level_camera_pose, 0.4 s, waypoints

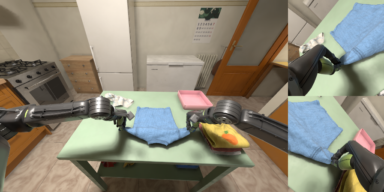R 242 432 309, 2 100 -9, -21 9 97, 0, tips 17 40 125, 23 51 126, 8 52 126, -12 47 121, -28 49 109. L -116 431 320, -3 99 -10, -24 -11 -96, 0, tips 16 -38 125, 22 -51 126, 7 -50 126, -13 -47 122, -28 -49 109. Base. Camera 1308, 0 58 81, 100 0 0
R561608327502600491479509597000t500500500i500500500m500500500r500500500l500500500 L471608330497599490476489404000t500500500i500500500m500500500r500500500l500500500 B500500500

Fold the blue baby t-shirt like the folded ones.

R560609323504599488479512597000t504542475i495475487m497488493r500501500 L471609326496599486476486404000t505456475i496525487m497513493
